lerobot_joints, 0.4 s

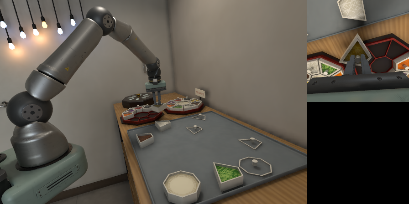R joints 19 42 15 86 -9 49 -41, 636 -78 935, 6 5 -100, -62 78 0, 14. Torso joints 539. Camera -183 -610 1208, 80 54 -26, 53 -84 -12
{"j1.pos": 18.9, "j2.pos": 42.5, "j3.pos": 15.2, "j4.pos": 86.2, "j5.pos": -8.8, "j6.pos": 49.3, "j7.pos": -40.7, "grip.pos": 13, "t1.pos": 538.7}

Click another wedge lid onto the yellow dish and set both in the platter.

{"j1.pos": 15.6, "j2.pos": 52.4, "j3.pos": 22.9, "j4.pos": 69.2, "j5.pos": -15.2, "j6.pos": 60.1, "j7.pos": -64.6, "grip.pos": 0, "t1.pos": 538.7}
